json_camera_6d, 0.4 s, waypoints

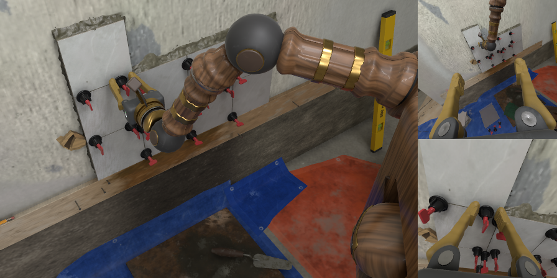R -199 -132 1023, -55 -60 59, 84 -38 40, 32. L -21 222 592, -20 -65 73, 98 -9 19, 100. Camera 1373, 0 -70 -72
{"right": {"position": [-0.199, -0.132, 1.023], "rotation": [0.014, -0.709, -0.705, 0.837, -0.377, 0.396], "gripper": 0.032}, "left": {"position": [-0.021, 0.222, 0.592], "rotation": [0.054, -0.754, -0.655, 0.978, -0.091, 0.185], "gripper": 0.100}}

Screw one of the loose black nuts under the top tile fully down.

{"right": {"position": [-0.200, -0.131, 1.025], "rotation": [-0.201, -0.592, -0.780, 0.814, -0.545, 0.204], "gripper": 0.032}, "left": {"position": [-0.021, 0.222, 0.592], "rotation": [0.054, -0.754, -0.655, 0.978, -0.091, 0.186], "gripper": 0.100}}
